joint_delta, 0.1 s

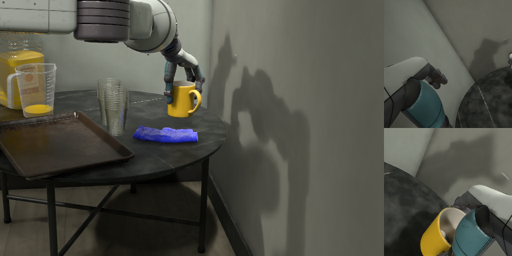R joints 137 41 -103 78 64 -48 48, 1033 -238 498, 1 0 -100, 100 5 1, 74, tips 21 9 154, 29 104 155, 6 103 154. L joints 125 32 -42 118 49 -115 56, 790 100 855, 14 0 -99, -99 0 -14, 119, tips 21 14 152, 30 -130 154, 6 -130 154. Torso joints 34. Camera -138 -1476 1001, 66 67 -34, 72 -69 4

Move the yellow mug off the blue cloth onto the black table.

R496500500500495502503485t501519499i500485499m501494499
